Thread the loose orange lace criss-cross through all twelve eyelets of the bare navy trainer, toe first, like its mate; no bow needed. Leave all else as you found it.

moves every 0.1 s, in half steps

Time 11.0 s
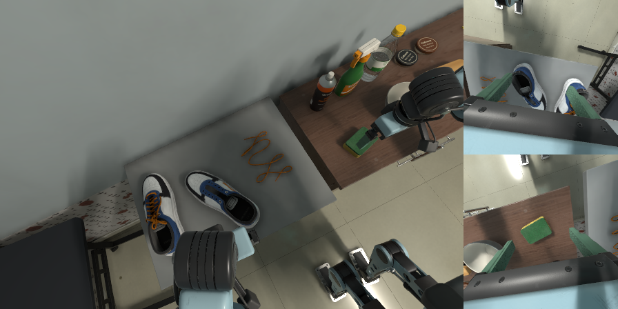C570 R588657311500600500407500462110e665614310 L481634240499600499407499462110e488597166

hold
R500496500 L500496500
R500484500e498500501 L500484500e506478498
R500468500e497492499 L500468500e508458494
R500456500e497478497 L502454499e508446494
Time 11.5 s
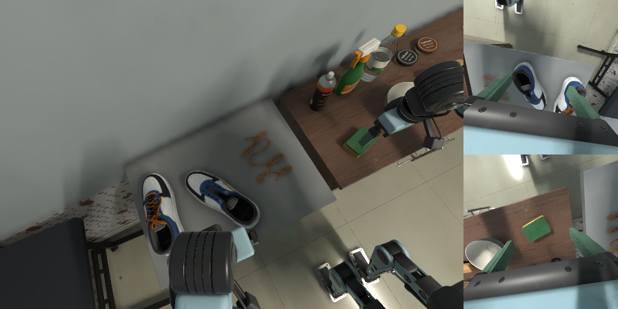C570 R589652311500600500407500462110e664613310 L481629240499600499407499462110e489593166

R500448500502500499500e496468495 L502448499e509442496
R499444498e495464493 L500446500503500501500e510440498
R500448500e497462493 L500450500e509444496
R500454500e500462494 L500454500500500500500e508448499
R500460500e501466493 L500460500e506452500
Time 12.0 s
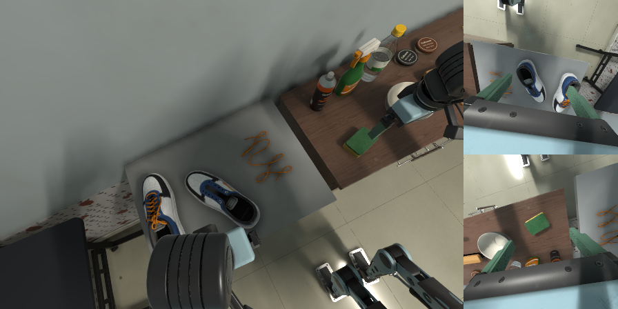C570 R588638311500600501407501462110e663603308 L481615240499600500407499462110e491578165

R500462500e501466493 L500462500e506454498
R500462500e501464493 L500462500e506454498
R500460500501500502500e501462493 L500460500e506452498
R500460500e501462491 L500460500e506448498
R500460500500500500500e500460489 L500460500e507444497
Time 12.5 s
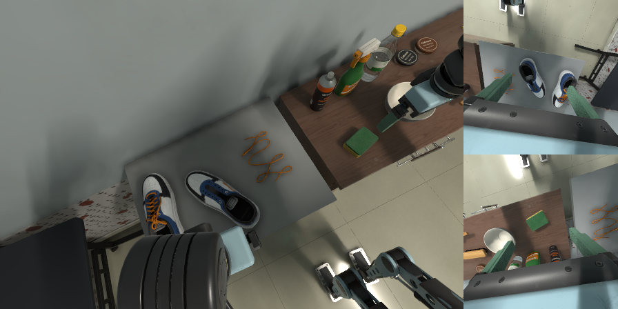C570 R588627311500600501407500462110e663594306 L481605240499600500407499462110e493565165

R500470500e497464488 L501468502e506446500
R500486500499500498500e498476490 L499484503e503460503
R501500502497500499500e500494496 L499498503497500499500
hold
hold
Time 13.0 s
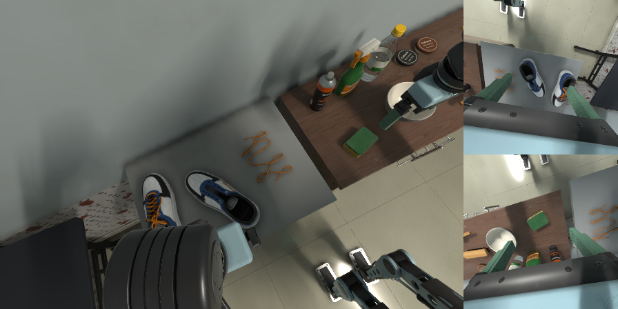C570 R589625311501600499407500462110e663589304 L481602241499600499407499462110e493556166

hold
R499496498
hold
hold
L498500501502500499500
L497500499503498501500
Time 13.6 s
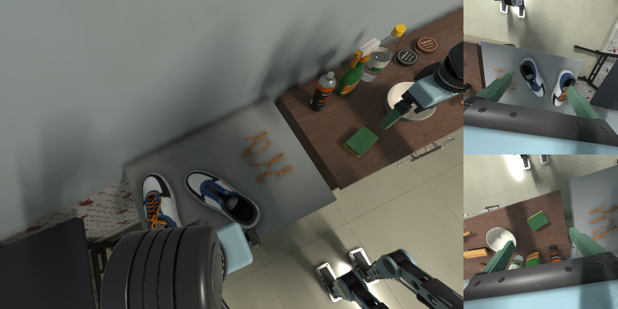C570 R588625311500600499407500462110e663589304 L481602240499600499407499462110e493556165

L497498499504498500500
L496498500504496500500
L493500499507496501500e502500488
L493500499507494501500
L493498499507494501500
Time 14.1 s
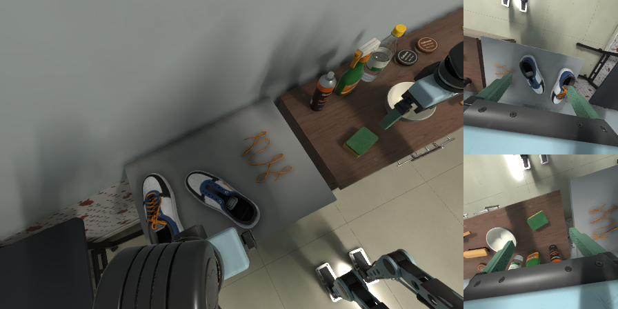C570 R588624311500600499407500462110e663589304 L480602240499600504409501459110e493557163

L489500500509494501500e502504484
L489500500512492502500e502502480
L488500498512492502500e502504478
L488500498513492501500e502508478
L489502500513492501500e501512476
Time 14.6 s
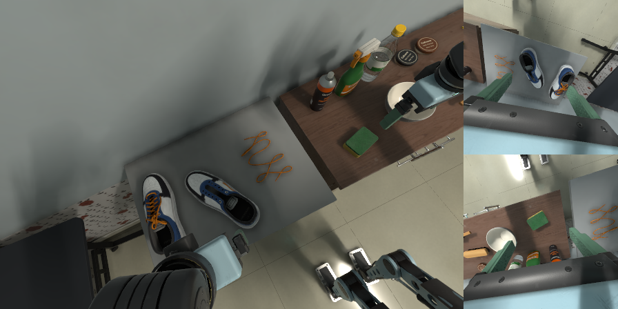C570 R588624311500600500407500462110e663589304 L477602240497599513411503454110e494558158

L488500503515490500500e501512476
L488500503517490499500e500512474
L488502503517490499500e500514474
L489500505519490499500e500516474
L490502506519490499500e500520474
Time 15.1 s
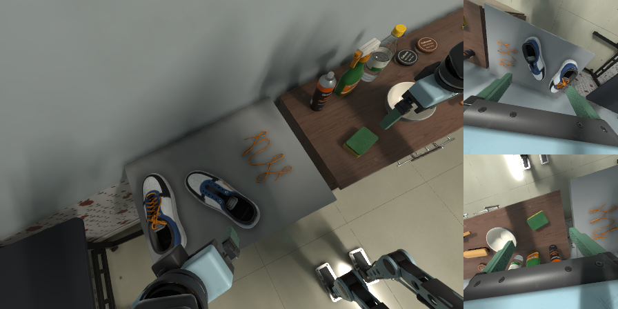C570 R588624311500600499407500462110e663589304 L474603241495596529416512446110e494562151

L490502508521490498500e500520474
L493502509521490498500e500522474
L494500511523490497500e499524477
L495500515524490494500e499528477
L496498517524492494500e498528479
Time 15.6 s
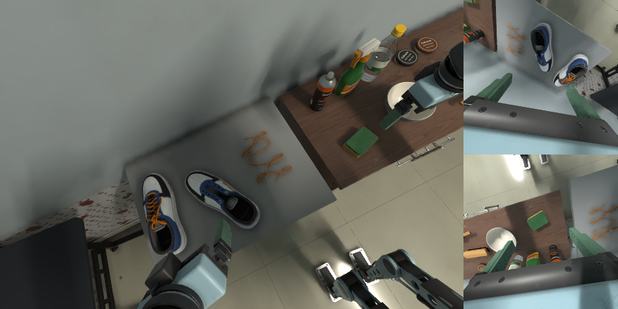C570 R588624311500600499407500462110e663589304 L472603244494588547422526443110e494568144

L501498519526492496500
L505496522526492496500
L508494525527494493500e496530486
L509490531529496492500e494536490
L510484539532498498500e491540495
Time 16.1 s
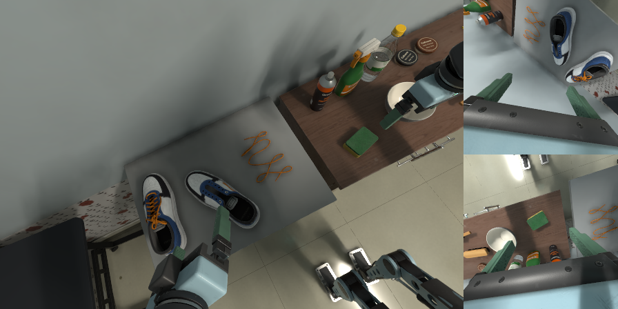C570 R588624311500600500407500462110e663589304 L473602250495574568427544447110e493577140

L504470552539500510500e489540500
L497450562544504527500e489534505
L495434561545506542500e490522513
L499430555541508548500e491518510
L506424545540510550500e492516512
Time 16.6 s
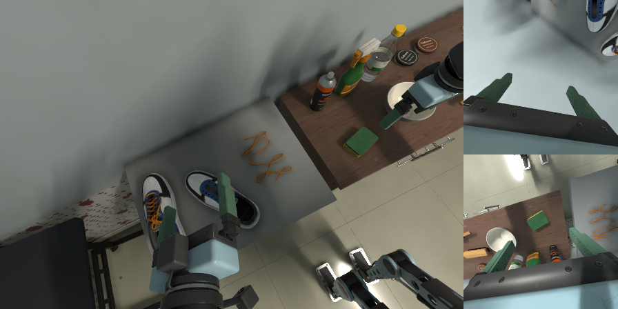C570 R588625311500600499407500462110e663589304 L473588265484541590414539468110e490585142

L514428538538512549500e493514509
L521434530535512548500
L527444523531512548500
L529458518525510546500
L530472516522510543500
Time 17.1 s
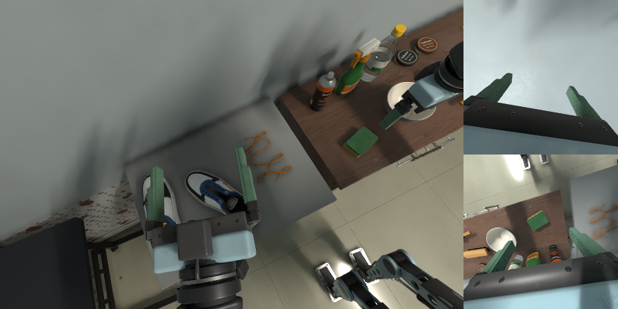C570 R588624311500600500407500462110e663589304 L478573273485508598402507484110e488589145

L532484515519512540500
L538494513514514540500
L543502510512514540500
L549508508510516539500
L554512506508518540500
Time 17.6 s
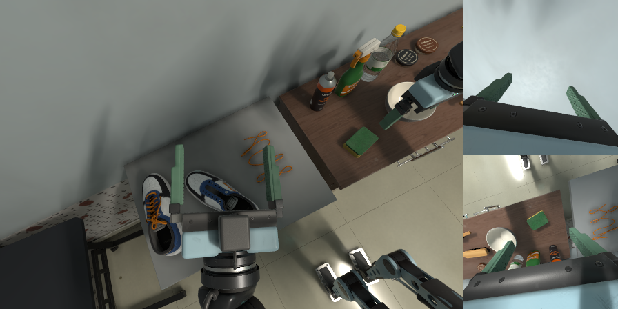C570 R588624311500600499407500462110e663589304 L489571277498490599404471495110e487592146

L558520504506520541500
L562528503506522541500
L563536500504524540500
L564542497501524539500e498498505
L565552495497524540500e496506506
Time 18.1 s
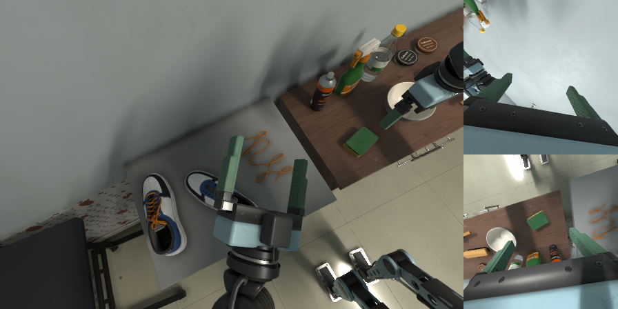C570 R588624311500600500407500462110e663589304 L505578277522489597423438511110e486593148

L562556492497524540500e496512506
L559564491495524541500e497510503
L556568488493522542500e496508506
L550572486492522542500e498508505
L542574482491522541500e496506506
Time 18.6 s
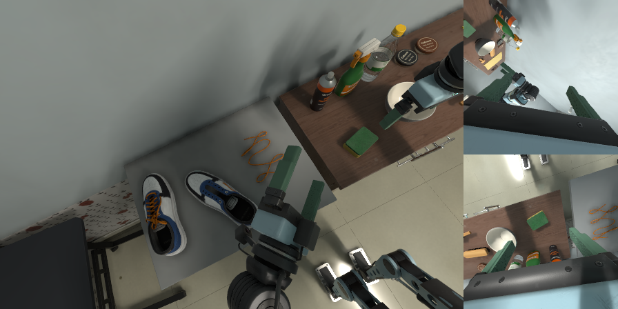C570 R588625311500600499407500462110e663589304 L521594275543506590455415527110e486595149

L535578481490520539500e496506506
L529580481488520540500
L525580481488520540500
L518578482486518540500
L511578480484516539500
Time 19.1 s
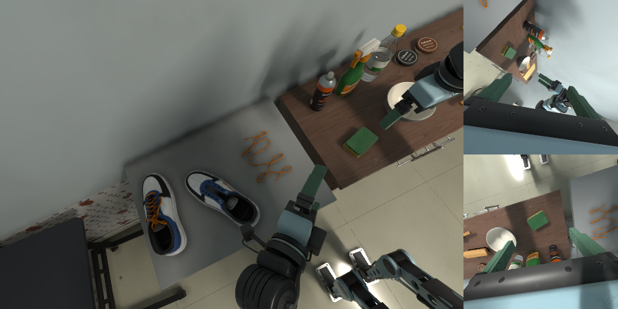C570 R588624311500600500407500462110e663589304 L530617269553536577498410543110e485598152

L503578481484516539500
L494576485482516540500
L484572487480512541500e493516525
L476568488480510541500e493506525
L469562489482508540500e496506526
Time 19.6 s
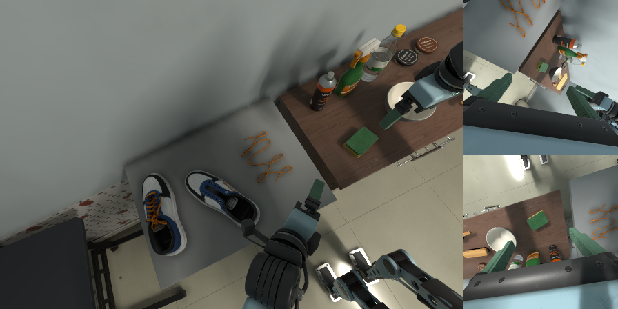C570 R588624311500600500407500462110e663589304 L528635266545563564532422554110e484602157

L464558491482504540500e496516528
L456550494482500540500e496516526
L452542498484498539500
L450534499488496538500
L450528499489494535500
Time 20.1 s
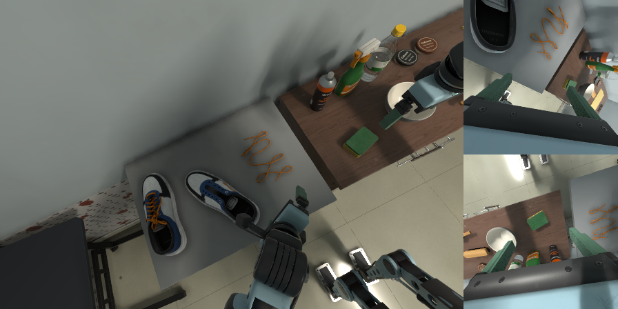C570 R588624311500600500407500462110e663589304 L516650264516585550559451564110e482605163

L448518500489492535500
L449512502490490534500
L451506503493490531500e498502522
L453502502495490530500e499500518
L454498504495490530500e498500522
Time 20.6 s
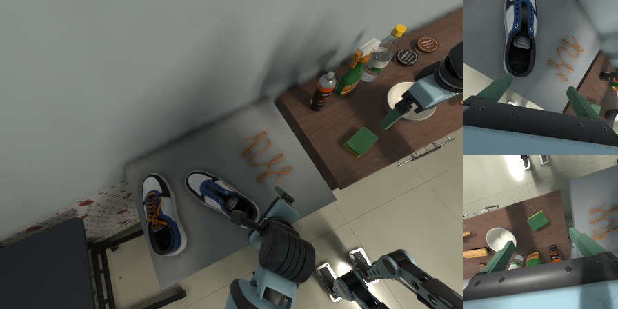C570 R588624311500600500407500462110e663589304 L502653264485589543564475572110e482607169

L458496504496490528500e500506520
L460492503497490525500e500502520
L464490502498490522500e500502515
L468490502500490520500
L473486503501490519500
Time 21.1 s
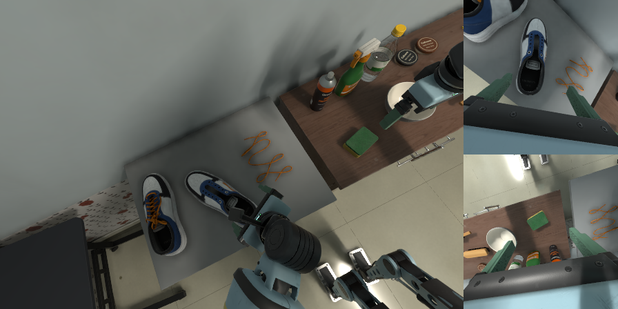C570 R588624311500600500407500462110e663589304 L492650265462584539561491579110e482608173

L477488501501492517500
L481488501500492515500
L483490501500492511500
L485492500499494509500
L487492501501496508500
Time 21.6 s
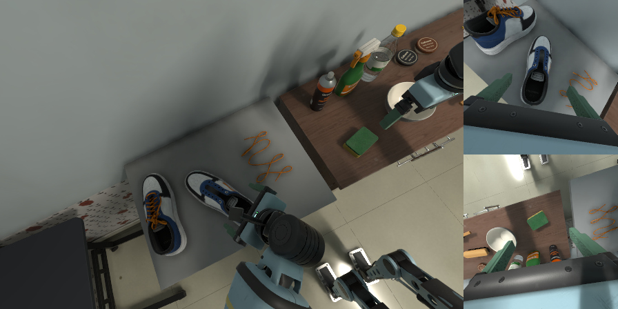C570 R588624311500600500407500462110e663589304 L487647265449578536556498583110e482608176

L492494501500498506500
hold
L498498501501500502500
hold
hold
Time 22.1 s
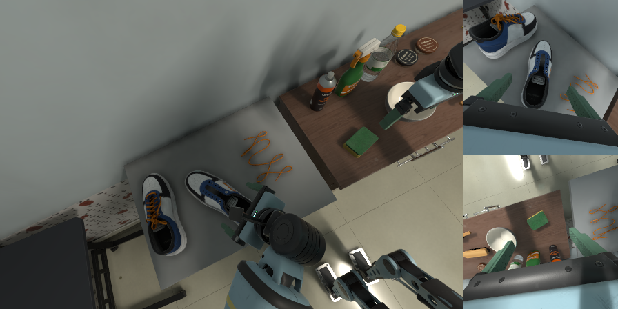C570 R588624311500600500407500462110e663589304 L486646266447577536555500583110e482608176

L500506500
L500530500
L500556500
L500572500
L499572503e502514506
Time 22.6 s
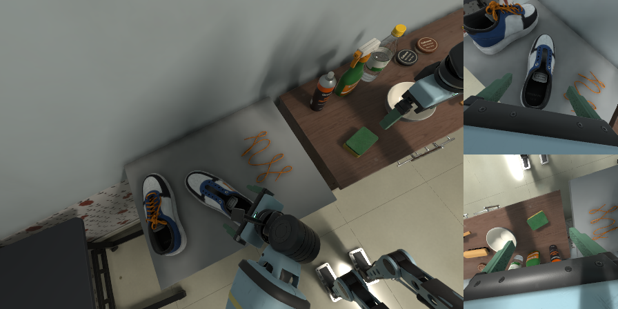C570 R588624311500600499407500462110e663589304 L486654265447577536556500583110e482612176

L499572503e503516507
L498570501500498500500
L500572500
L500568500
L500542500
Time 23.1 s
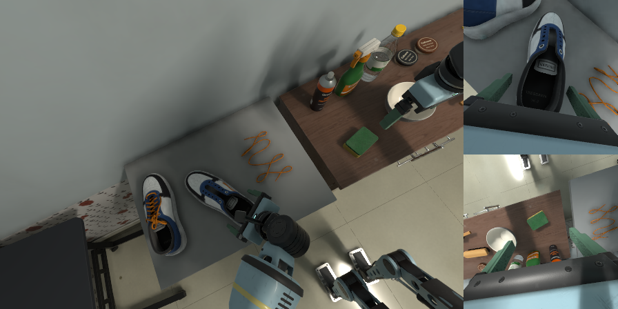C570 R588624311500600500407500462110e663589304 L485675266446577535555500584110e483617178

L500514500
hold
L500500500500500500460
L500500500500500500460
L500500500500500500460
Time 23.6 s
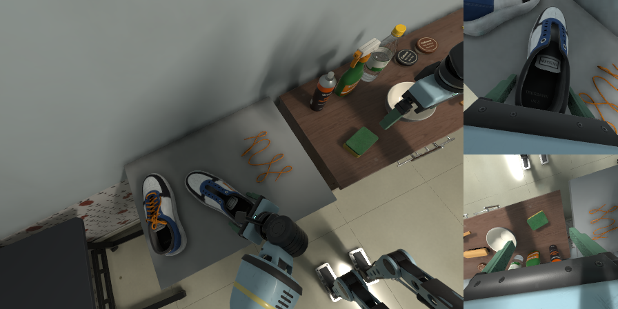C570 R588624311500600500407500462110e663589304 L485677266446576535555500583087e484618178

L500500500500500500468
hold
hold
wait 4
L499500487500512500500
L496498476500522500500
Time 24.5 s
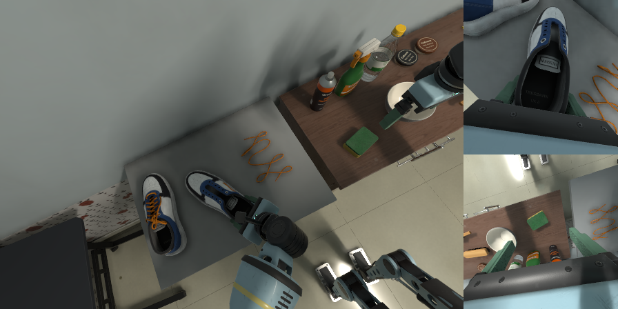C570 R588625311500600499407500462110e663589304 L485677265447576537558500582073e483617176

L494498470500526500500
L494498470500524500500
L495498472500524500500
L495498472500524500500
L497498471501524502500
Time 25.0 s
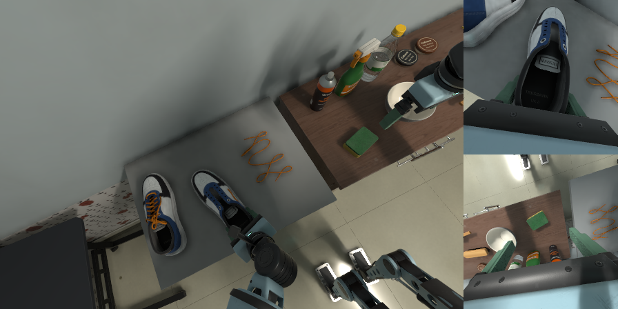C570 R588624311500600499407500462110e663589304 L484677258457577547574500567073e483609162

L497498471501524502537
L497498482500514500500
L499498492500504500500
hold
hold
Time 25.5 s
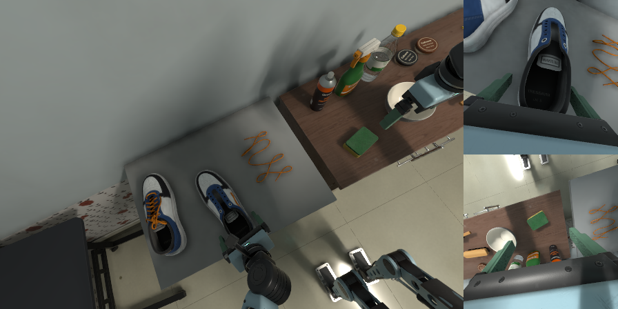C570 R588624311500600499407500462110e663589304 L483677253464576553583500556110e484605155

hold
hold
hold
L501474502
L500446500
L500432500
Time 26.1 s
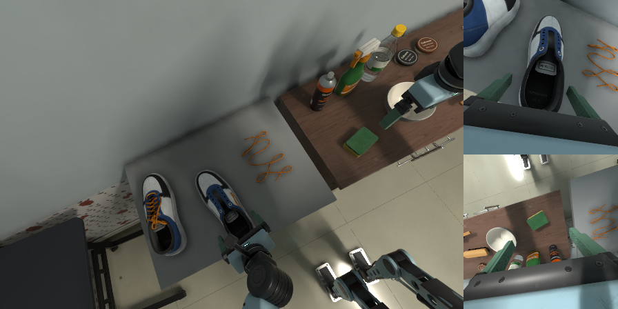C570 R588624311500600499407500462110e663589304 L483672253464576553582500557110e484603154

L499434498
L500434500
L500438500
L500462500
L500486500
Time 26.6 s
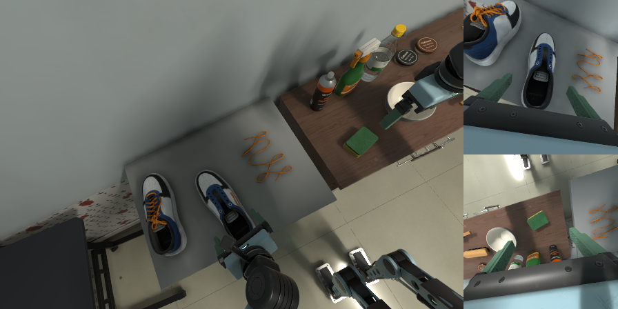C570 R588624311500600500407500462110e663589304 L483656253464577553582500557110e485599151

hold
hold
hold
B502503500
B506509499
B511516498
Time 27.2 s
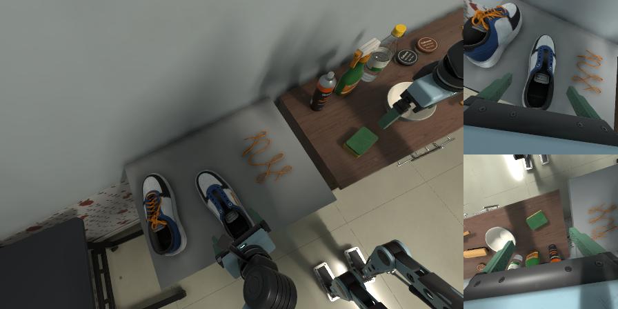C570 R587624311500600500407500462110e661589304 L481655254463576553582500557110e483599151

B516522498
B519527497
B522530497
B524533497
B525535497
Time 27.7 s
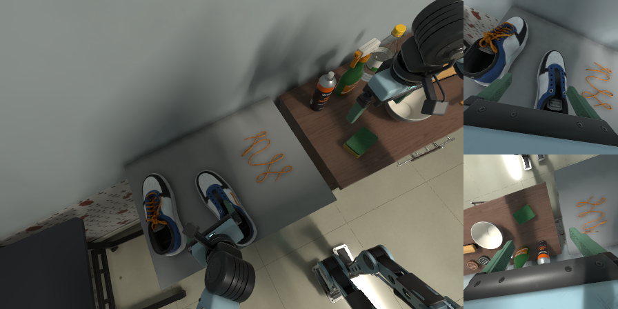C570 R571624316500600500407500463110e645589308 L465656259464576553583500556110e466599157

B525535496
B524534496
B522532497
B519528497
B516523498
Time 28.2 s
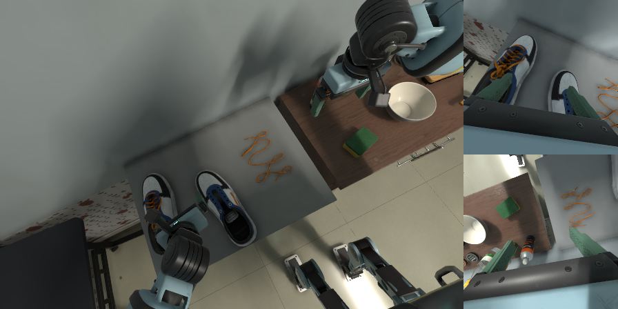C570 R550625322501600499407500464110e626589313 L443656267465577554584500555110e444599164

B513518498
B509512499
hold
hold
hold
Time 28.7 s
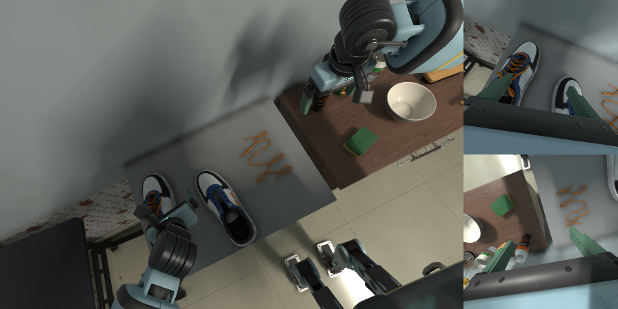C570 R545625324501600499406500465110e619589315 L438656269465577554584500555110e438599166

hold
hold
R505504498499516503460e516486502 L528494533498488496460
R518506492496530506460 L562486564498476495460
R523508492494536507460 L577482579495472494460
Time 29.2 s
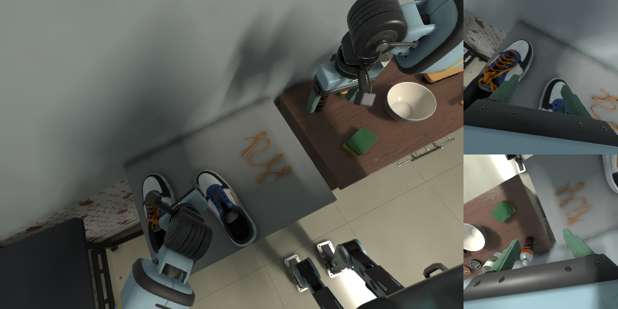C570 R547625322498600499403498475087e623587315 L445654275462578550579499561086e436605177

R522510490494538507460e536506506 L575486578495470494460
R519508489494538507460e539502504 L570488574497470493460
R519508489494536507460 L568490568497472493460
R520508491494536507460 L564490565495472494473
R520510491494536505470 L563494562495472494500e546514622
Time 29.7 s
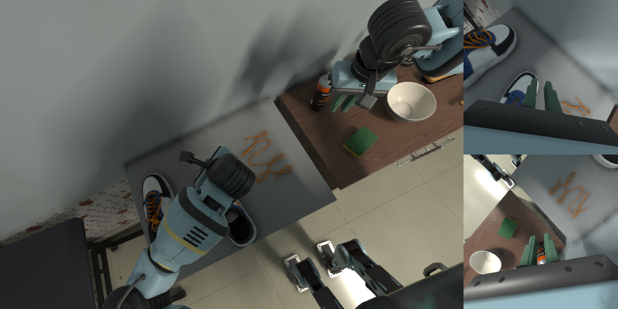C570 R553628320491599495401491513008e633589316 L465651297455582534557497582015e441618215

R520508491494538505500 L562496560495472494500e544492608
R519506489496538506500 L558496557497472493500e547474600
R519506489496536506500 L557496553497472493500e549466590
R520508491494536507500 L553498551495472494500e549462581
R521510493494536507500 L549500546494472492500e551460574
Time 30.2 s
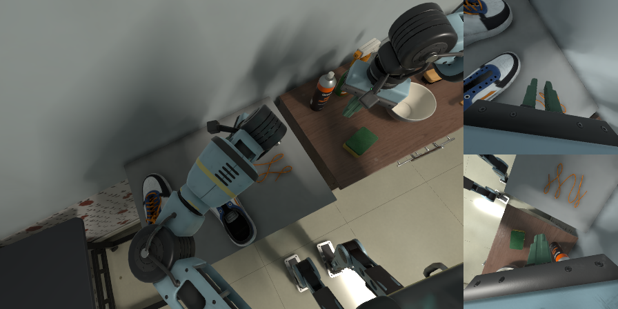C570 R558630317483598495412487546000e642591316 L480650311453586519534498594015e454612241

R520510491494536507500 L548500544496472491500e551462565
R520506491496536506500 L545498541497472493500e554466557
R520506491496538506500e531518497 L542500536495472494500e556472552
R520508491494538507500 L541502532497472493500e554474546
R520510491494536505500 L538506531498472495500e554476542
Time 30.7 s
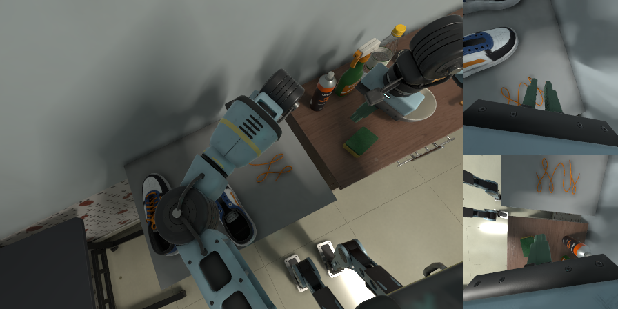C570 R564632315476597498434485574000e652595315 L491650321455589504507500600015e468603256

R521506493494536507500 L533512529497478499500e554480537
R521508493494536507500 L532526527497482503500e558488536
R521508493496536506500 L528548524499484507500e555502530
R520506491496536506500 L526566523501484506500
R520508491494538507500 L522586521501484506500
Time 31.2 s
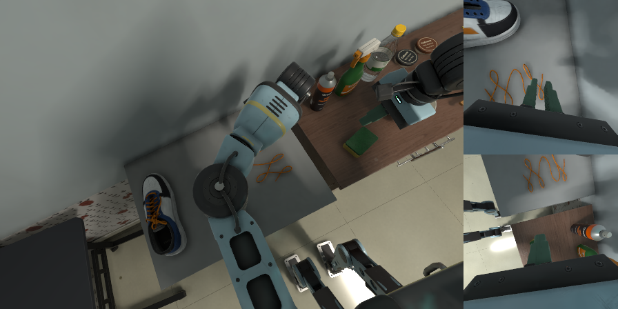C570 R569634313471596503464486592000e660597313 L498662328452587495490501599015e483603266

R521508493494538505500 L522594519501484506500
R521508493494536505500 L520602515499486507500
R521508493496536506500 L516598511499486507500
R521508493496536506500 L509562505
R521506493494536507500 L503522501
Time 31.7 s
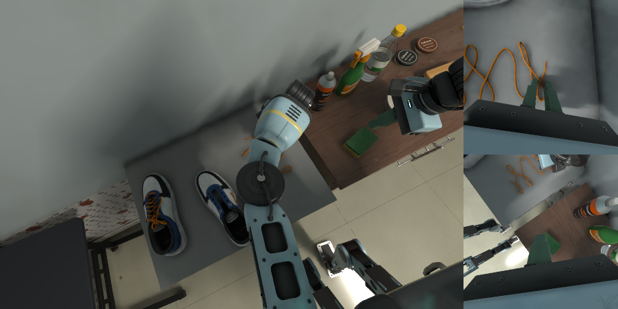C570 R575636311468594509498490599000e668599311 L502683332448585489479500598015e500616269

R520506491494536507500
R521508493496536506500 L500500500500500500500
R523510492495538504500
R523508492494538505500e526498489 L500500500
R521508493494536507500
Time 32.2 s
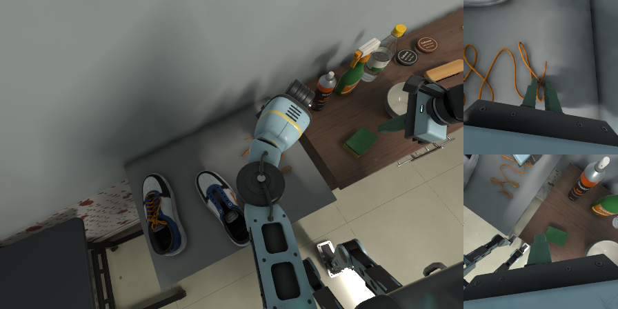C570 R580638309467593516530495595000e675600308 L502683332448585489479500598015e501616269

R521508493496536506500
R523510492495536504500
R521506493496534506500
R514504496497522503500
R505502498498508501500
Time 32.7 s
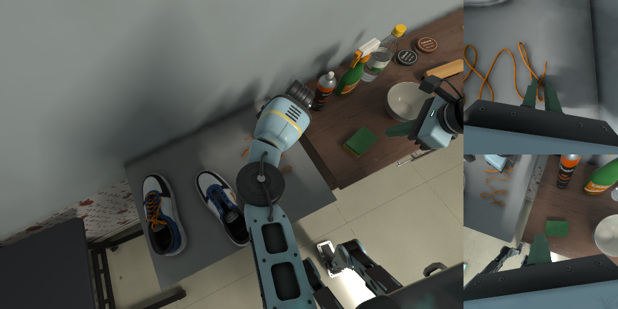C570 R586640307468592522557500582000e679601305 L502683331448585489479500598015e501616269

R500500500
hold
L500500500500500500504
L496502500501504497500
L491502500501508497500
L489502500500510496500
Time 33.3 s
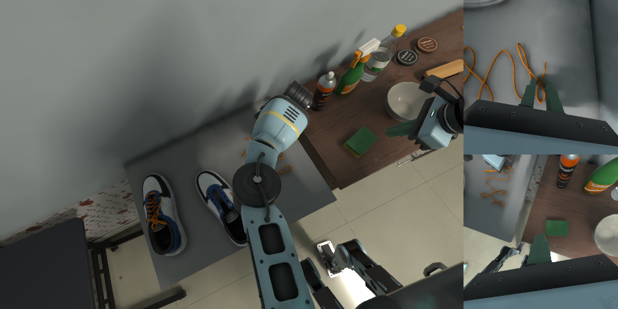C570 R586640307468592522557500582000e679601305 L501683331449585491482500598019e498616269

L491504500500512496500
L490504498500512496500
L491504500500512496500
L491506500502512495500
L491506500502514495500
